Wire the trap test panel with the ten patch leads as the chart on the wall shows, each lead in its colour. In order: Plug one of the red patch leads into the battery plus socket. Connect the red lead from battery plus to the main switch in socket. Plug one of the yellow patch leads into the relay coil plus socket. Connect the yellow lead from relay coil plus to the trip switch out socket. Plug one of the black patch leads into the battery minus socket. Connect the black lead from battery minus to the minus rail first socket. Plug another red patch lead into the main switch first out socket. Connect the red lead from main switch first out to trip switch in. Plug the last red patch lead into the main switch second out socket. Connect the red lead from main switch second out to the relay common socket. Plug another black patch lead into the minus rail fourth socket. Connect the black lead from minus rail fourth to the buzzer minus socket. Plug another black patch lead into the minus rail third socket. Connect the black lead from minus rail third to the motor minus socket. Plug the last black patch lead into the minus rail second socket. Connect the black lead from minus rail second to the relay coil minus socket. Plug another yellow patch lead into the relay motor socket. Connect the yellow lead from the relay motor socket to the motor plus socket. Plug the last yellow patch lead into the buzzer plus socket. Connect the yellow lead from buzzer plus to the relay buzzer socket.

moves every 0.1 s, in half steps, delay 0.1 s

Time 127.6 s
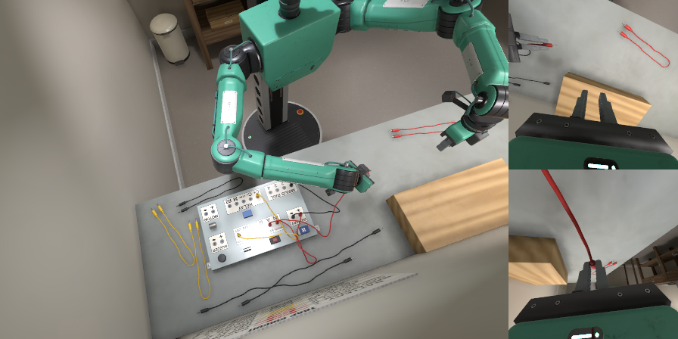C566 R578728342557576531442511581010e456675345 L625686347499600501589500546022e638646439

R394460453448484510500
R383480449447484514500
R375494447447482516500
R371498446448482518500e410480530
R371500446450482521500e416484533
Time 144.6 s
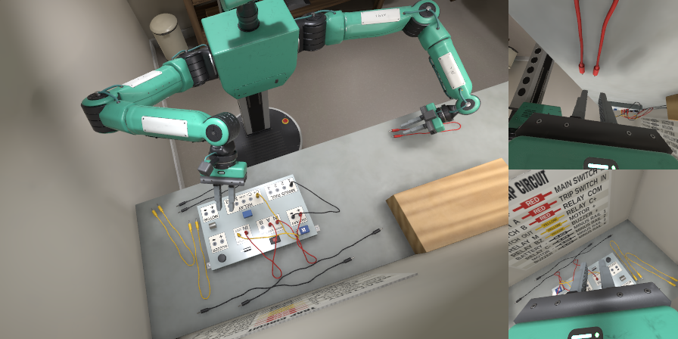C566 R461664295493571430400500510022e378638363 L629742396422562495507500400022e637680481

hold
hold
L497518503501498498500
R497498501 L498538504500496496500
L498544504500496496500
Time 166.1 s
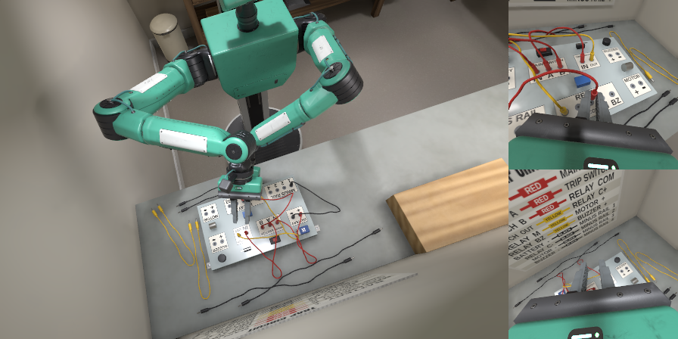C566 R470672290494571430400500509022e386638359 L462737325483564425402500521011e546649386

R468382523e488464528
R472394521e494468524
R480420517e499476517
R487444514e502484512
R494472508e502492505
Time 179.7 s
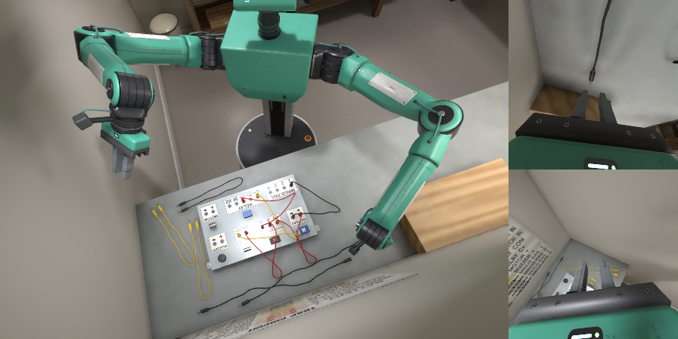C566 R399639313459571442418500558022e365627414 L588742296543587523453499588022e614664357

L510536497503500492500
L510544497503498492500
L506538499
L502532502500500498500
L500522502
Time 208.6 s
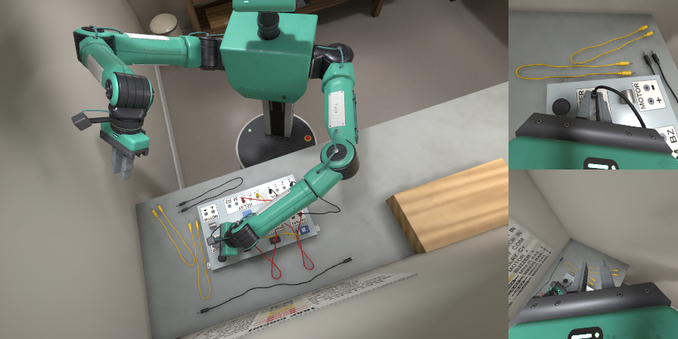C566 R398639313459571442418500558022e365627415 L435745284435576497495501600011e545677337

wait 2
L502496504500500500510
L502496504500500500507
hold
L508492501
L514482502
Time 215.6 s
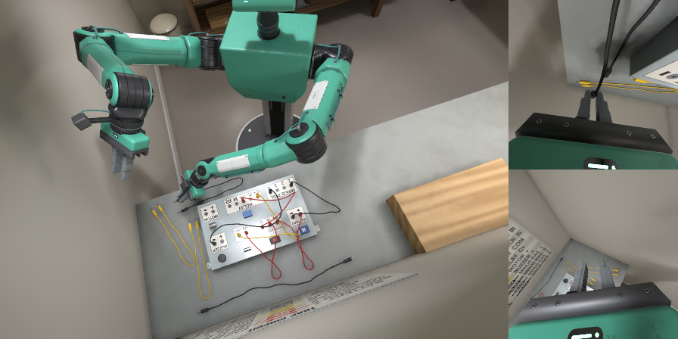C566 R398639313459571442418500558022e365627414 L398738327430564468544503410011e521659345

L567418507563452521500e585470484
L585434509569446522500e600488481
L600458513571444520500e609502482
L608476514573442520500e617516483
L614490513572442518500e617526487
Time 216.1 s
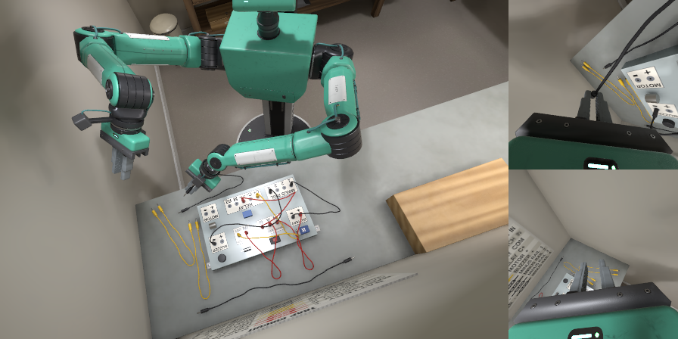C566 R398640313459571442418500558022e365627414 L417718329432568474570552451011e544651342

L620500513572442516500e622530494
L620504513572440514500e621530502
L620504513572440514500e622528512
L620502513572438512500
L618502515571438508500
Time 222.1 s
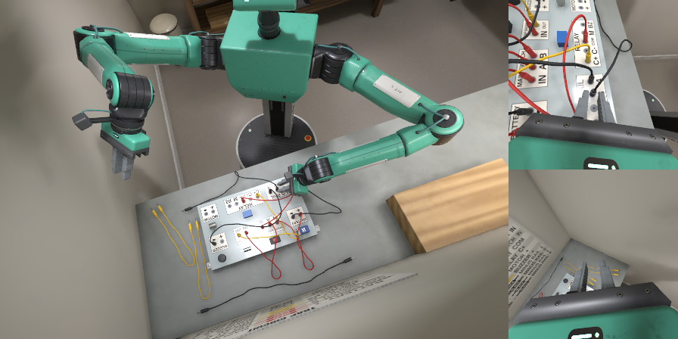C566 R398639313459571442418500558022e365627414 L499741336436577499496498600018e621675362

L528450503
L518438502496504500500
L504418500488512501500e505474511
L473420495474526499504e478464486
L433442491453546497500
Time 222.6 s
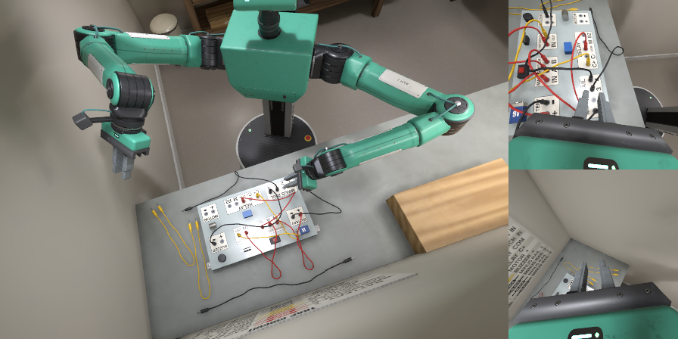C566 R399639313459571442418500558022e365627414 L505725336435576498500502600018e627671368

L402470487439560497500
L390486484435566497500
L388494485435564495500e400484433
L384496485433564493500e394480437
L384496485433564491500e389484444
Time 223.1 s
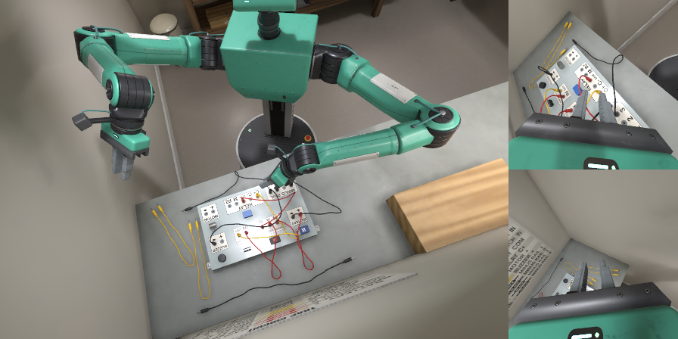C566 R398640313459571442418500558022e365627414 L481717332435576493548548573022e608665353

L383496483435564491500e388486452
L383498483433564491500
L385498483432562489500
L385498483432562487500
L383498483434562485500e377488484
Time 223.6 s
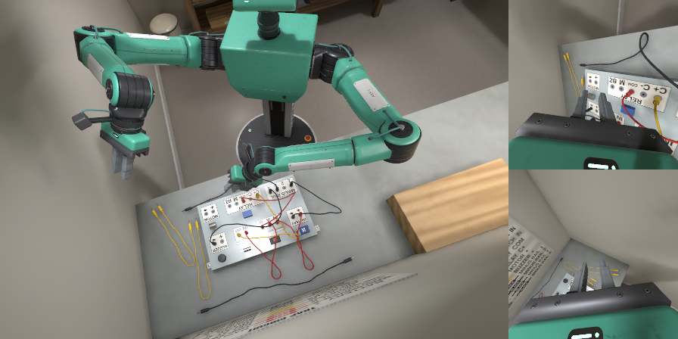C566 R398639313459571442418500558022e365627414 L449717328435574485575566497022e578660341

L383500483434562483500e376486492
L387500482432560484500e381490499
L394506484434560483500e386500505
L401518483435558481500e392506510
L414538486446548484500
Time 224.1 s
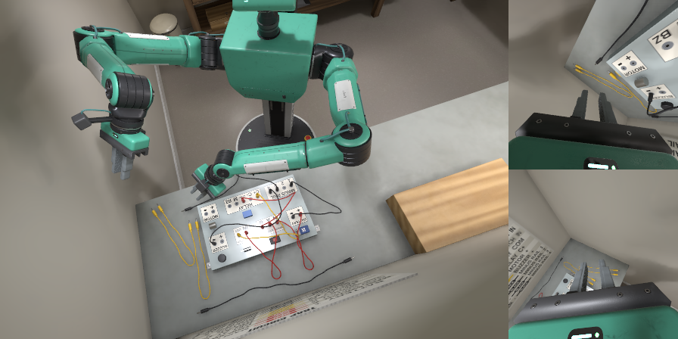C566 R398640313459571442418500558022e365627414 L419718323435573478559530425022e546657340

L426558488463532490500
L447572490479518494500
L467576494
L483570496
L492552499
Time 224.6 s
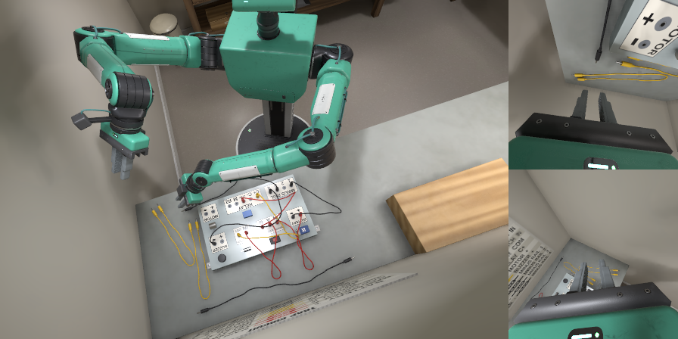C566 R398640313459571442418500558022e365627414 L400733320435572474537500407022e526666342

L498532498
hold
L502500502498500500500
hold
hold
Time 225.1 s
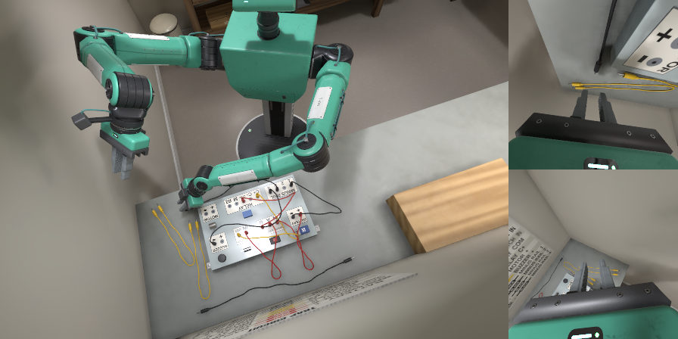C566 R398639313459571442418500558022e365627414 L399741320435571474537500407022e523671342

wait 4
L504498502
L506498501
hold
hold
hold
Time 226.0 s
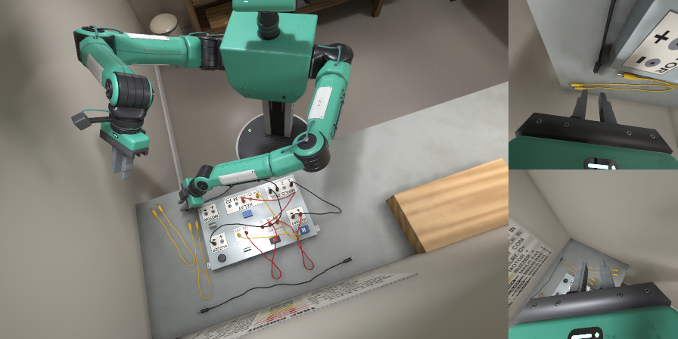C566 R398639313459571442418500558022e365627414 L399741320435571474537500407022e524671342

L508520503506502485500
L515542504513504468500
L515552508512506466500
L513548509511506475500
L511538505506502485500
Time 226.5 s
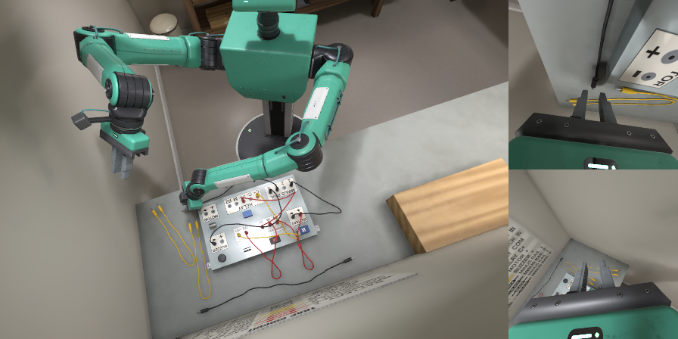C566 R398640313459571442418500558022e365627414 L401750321449584481534500406022e519674343

L506528503
L502518502
L502510500500500500500
L502504502
L502502502500500500478
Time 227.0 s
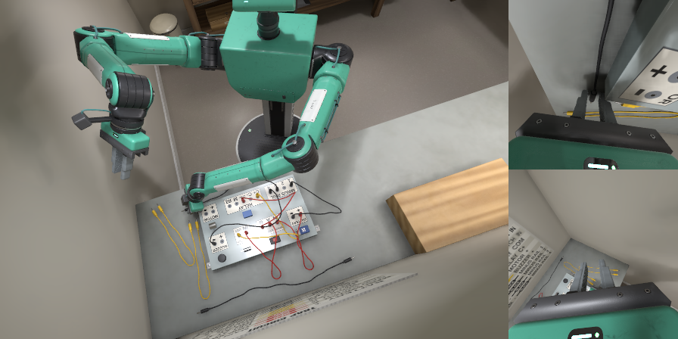C566 R398639313459571442418500558022e365627414 L402756321453586483534500406022e516678344

hold
hold
hold
hold
hold
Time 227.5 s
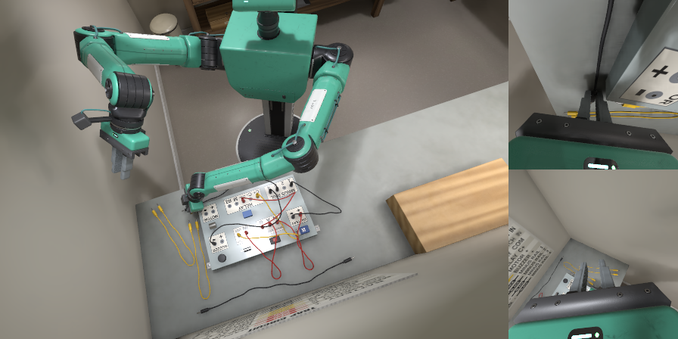C566 R398639313459571442418500558022e365627414 L402756321453586484534501406010e516678344

hold
L504472502
L506438501500498500500
L506402501504492504500
L506388501513480509500
L508400501531454521500e526456495
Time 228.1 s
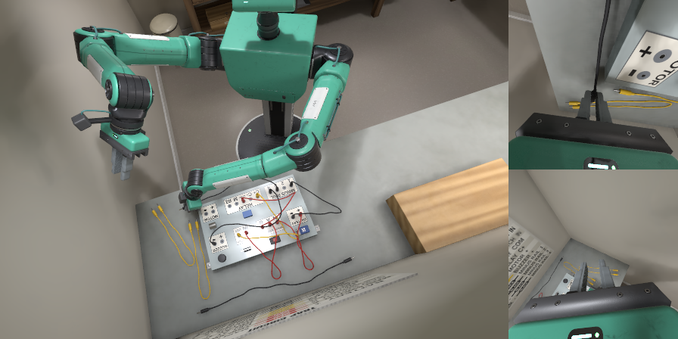C566 R398640313459571442418500558022e365627414 L402748321453586483535501406010e519672344

L508424499548430531500e536466494
L510442499558420536500e539484490
L514448496562420535500e543490489
L520452496564424533500
L524456495568426533500
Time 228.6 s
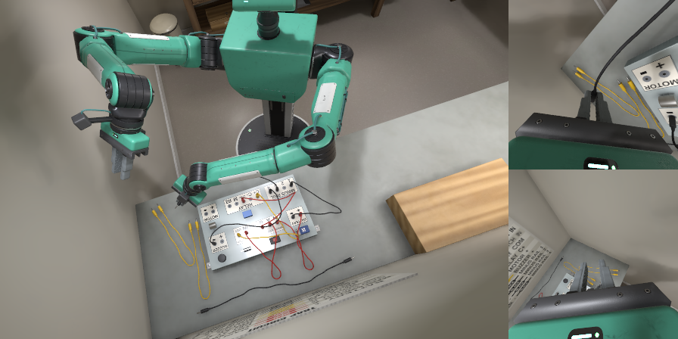C566 R398640313459571442418500558022e365627414 L404725320440579487574548453010e528663342

L529464493572428532500
L533472490576428532500
L539484490578432531500e557508490
L541494489580434529500
L541502489584438529500
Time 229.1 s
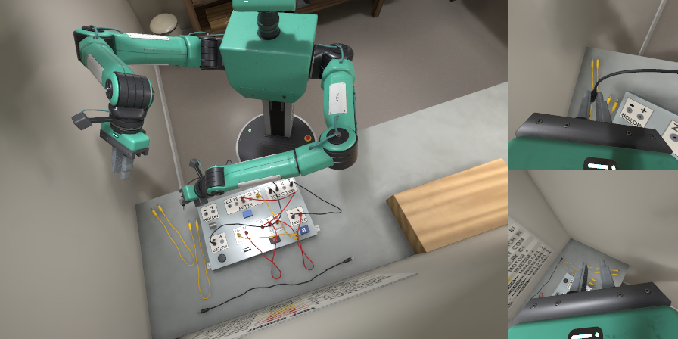C566 R398639313459571442418500558022e365627414 L412717317427567492558569544010e543662339

L537512490586440527500
L531520490586444527500
L527528493583450523500
L522542496560466517500
L518552496533480510500
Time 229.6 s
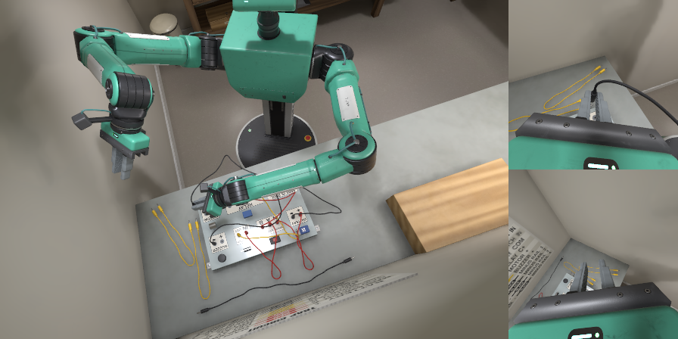C566 R398639313459571442418500558022e365627414 L421721314415553496506516599010e556669337

L512554499515492504500
L506550501
L504540502
L502526502
L502512502
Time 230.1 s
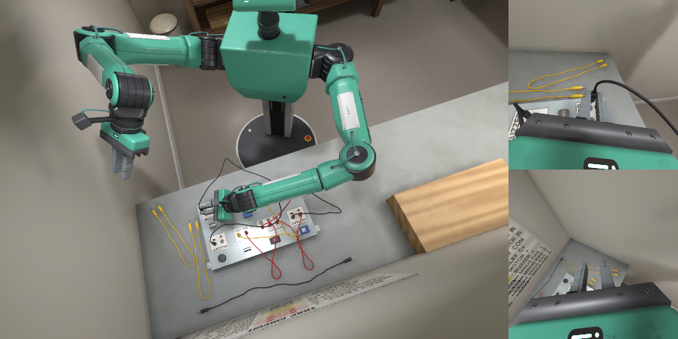C566 R398639313459571442418500558022e365627414 L423735313413550497497500600010e559681336

hold
hold
hold
hold
hold
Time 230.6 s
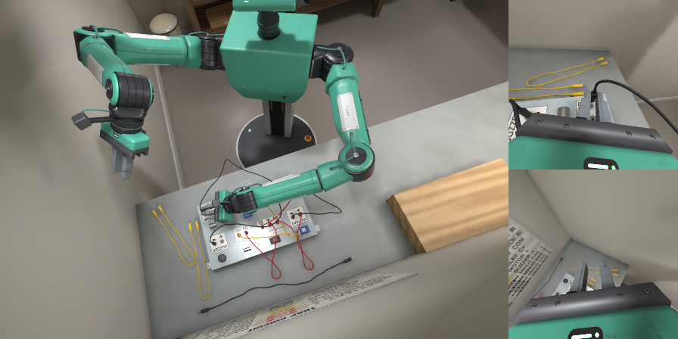C566 R398639313459571442418500558022e365627414 L423736313413550497496500600010e559682336

hold
hold
hold
L500496504
hold
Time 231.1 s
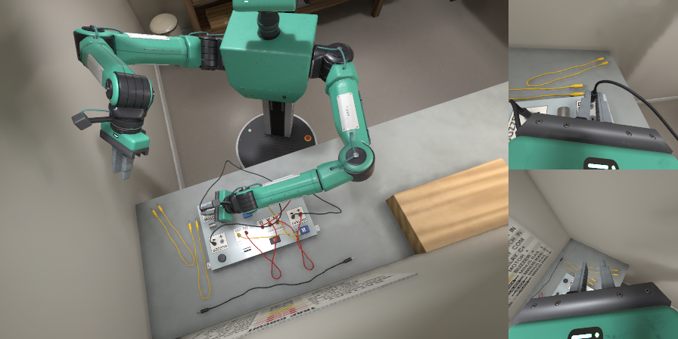C566 R398639313459571442418500558022e365627414 L423736313413550497497500600010e559682336

hold
hold
hold
L502510502500500502500
L502520502500500504500
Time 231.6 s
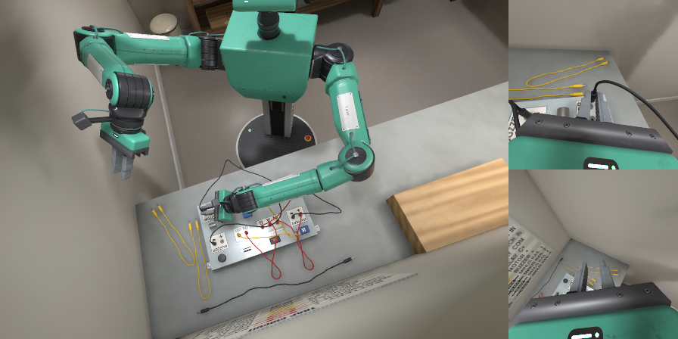C566 R398639313459571442418500558022e365627414 L423736313413550497497500600010e558682336

L502522500
L502516502
L500510502
L500508504
hold
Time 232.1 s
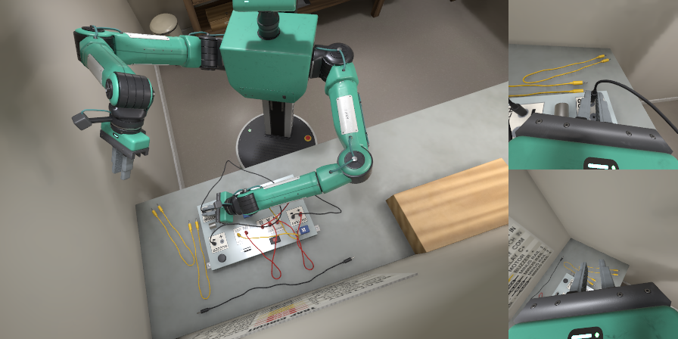C566 R398639313459571442418500558022e365627414 L423741313413548497497500600010e559687336

hold
hold
L500508502
L500514502
L502518502
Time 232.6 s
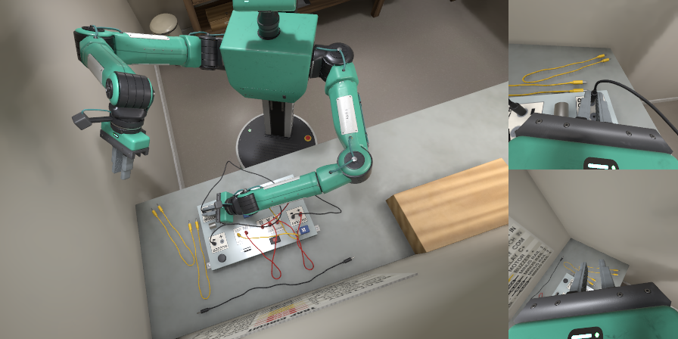C566 R398639313459571442418500558022e365627414 L423742313412548497496500600010e559688336

L502518502
L502524502
L500528502
hold
L500518502
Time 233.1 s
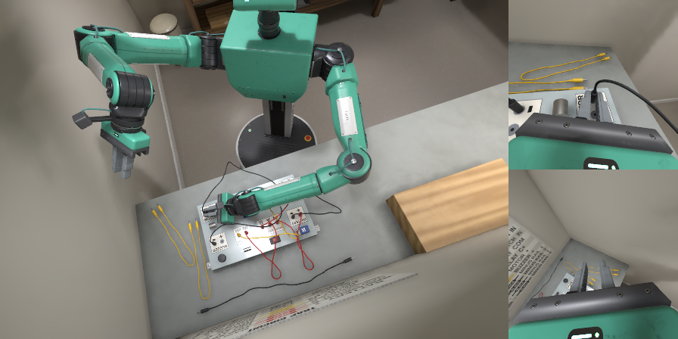C566 R398639313459571442418500558022e365627414 L423744313412547497496500600010e559692337

L500518502502500496500
hold
hold
L500506502
L500496502
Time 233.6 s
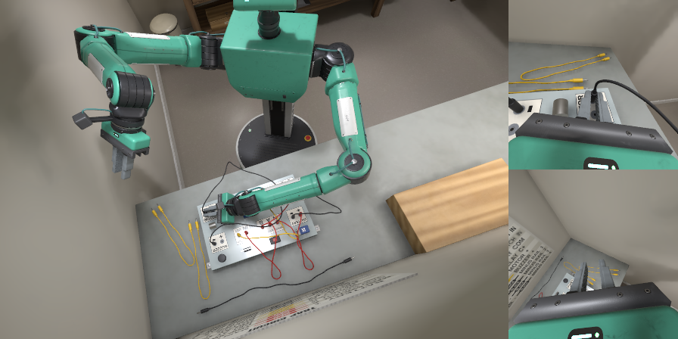C566 R398639313459571442418500558022e365627414 L423744313411546497496500600010e559693337

L500494502
hold
hold
L500494504498500500510
L500494504498500502508
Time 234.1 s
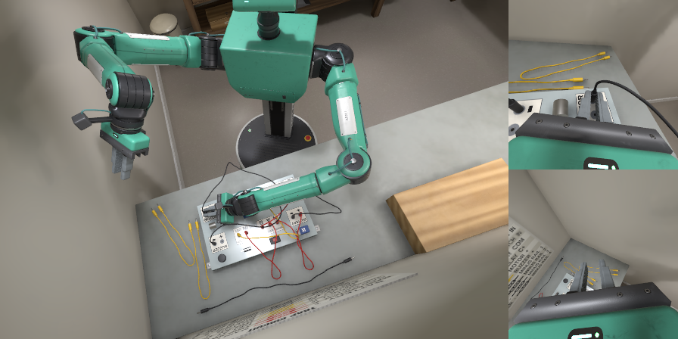C566 R398639313459571442418500558022e365627414 L423744313413549497496499600010e559690337

hold
L502500502500500500500
L504498502
L512492501
L524486501
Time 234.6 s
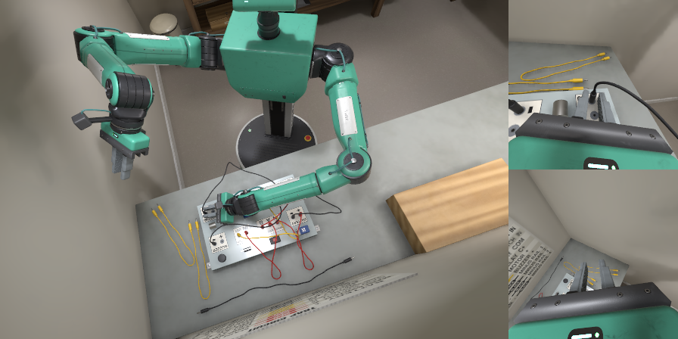C566 R398639313459571442418500558022e365627414 L423744313412548497497500600018e559690336

L536478502
L543472505
L547466503
L545464505
L543462503e543480505
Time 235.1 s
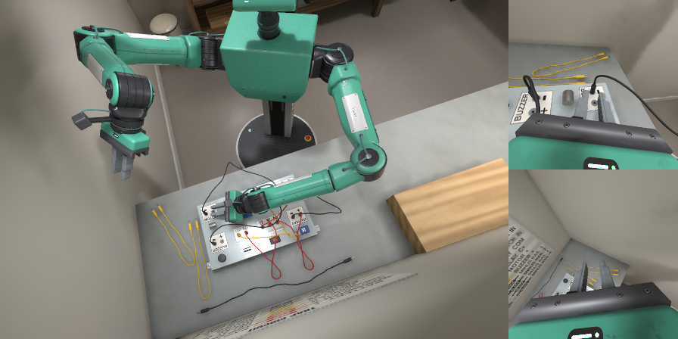C566 R398639313459571442418500558022e365627414 L433737313412548497496500600018e568685337

L545456503500500500497
L548440499502500498500
L554424494501500492500
L569428484503498475500
L587450472505496459500
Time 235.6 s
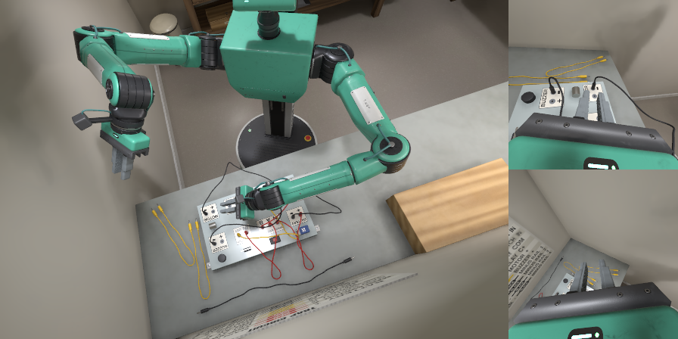C566 R398639313459571442418500558022e365627414 L447722312415552497496500600015e580675340

L604474462506494449500
L616492457506494447500e512432521
L625500452506494447500e506440519
L627506451506494445500
L629506451506492445500
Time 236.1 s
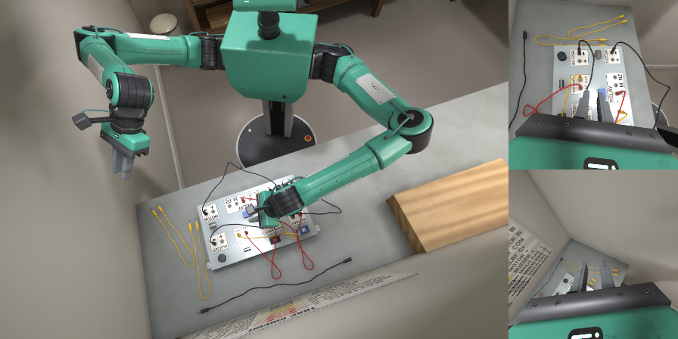C566 R398640313459571442418500558022e365627414 L472718302442581497491497600015e587654346

L630506453504492445500
L630504453502492445500e481466506
L631502451502492445500e472468503
L633500451502492445500e474484499
L631500451502492443500e475504491
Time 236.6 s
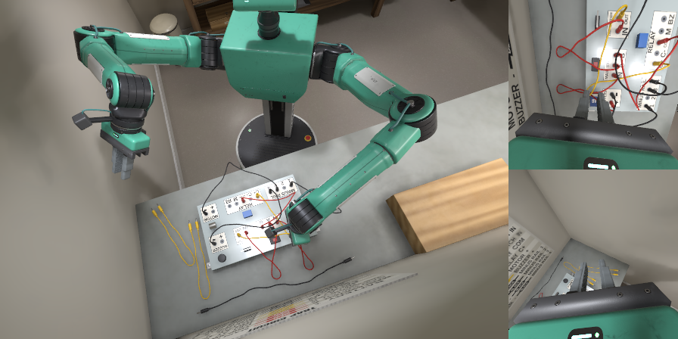C566 R398639313459571442418500558022e365627414 L510719288491600498482501598015e585644349

L629500451500492444500e480522484
L626502454500492446500e480526482
L620512458498492446500e480536480
L608524462498492450500e475538479
L593546467498496462500e481544478
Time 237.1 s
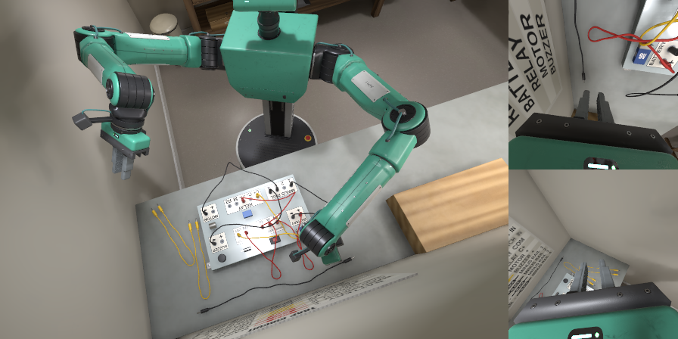C566 R398639313459571442418500558022e365627414 L540720276534594499478509597015e582648347

L573560472499498476500e496558480
L550570480e504564483
L533572488500500496500e498550486
L519558494e497538490
L510540499e493524493
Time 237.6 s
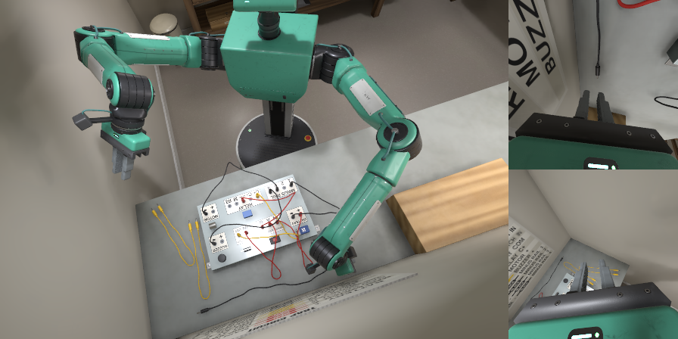C566 R399639313459571442418500558022e365627415 L557737269551586500478513597015e582660343

L504520502e493514495
hold
L500498502
hold
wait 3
L504516500510510485514
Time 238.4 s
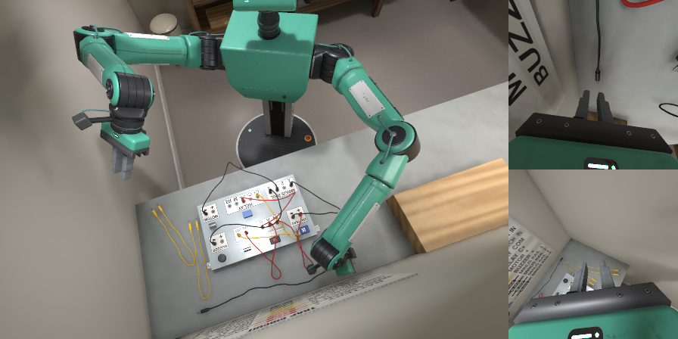C566 R398639313459571442418500558022e365627414 L558741269552586499478514597015e582663342

L506534497519518470500e445554478
L502546496522520467500e435564477
L504546498521516471500e437560481
L502538500512510483500e454542489
L502530504
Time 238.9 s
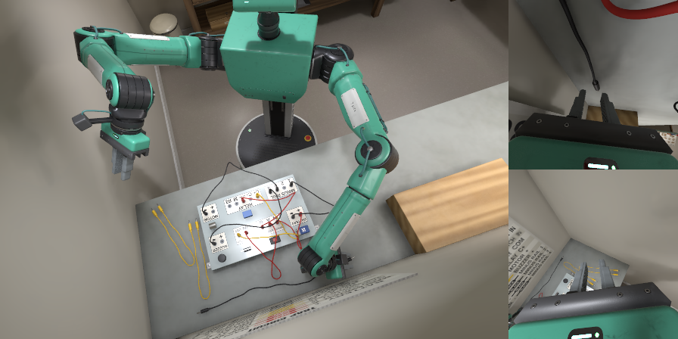C566 R398640313459571442418500558022e365627414 L559752268570571504494501600029e571673338

L502518504
L500512502500500500500
L500506500
L500502502500500500471
L500500502
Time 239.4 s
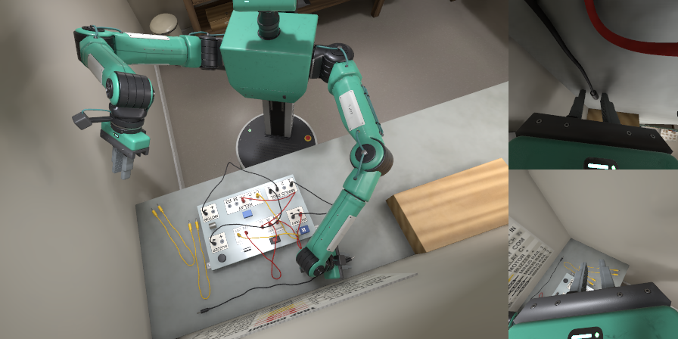C566 R398639313459571442418500558022e365627415 L559755268571571504494500600029e568677337

hold
hold
hold
hold
L497472506
L493438511
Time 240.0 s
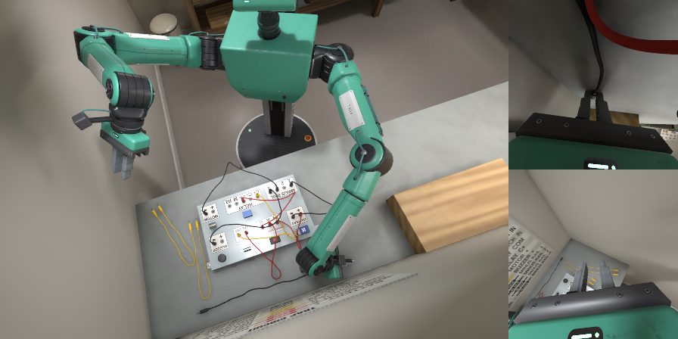C566 R398639313459571442418500558022e365627414 L559755268571571504494500600011e568677337

L490404515496498500500
L489386523490494501500
L479386531470482503500
L470398540449468508500
L458418553433460512500
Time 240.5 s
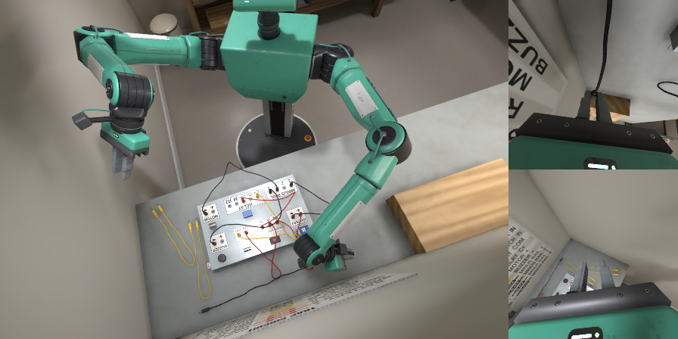C566 R398639313459571442418500558022e365627415 L556732272570572500489511599011e575661341

L449438566429456516500
L438460579426454520500e527458521
L433478586428452524500
L430492590431452528500
L428498591431450532500
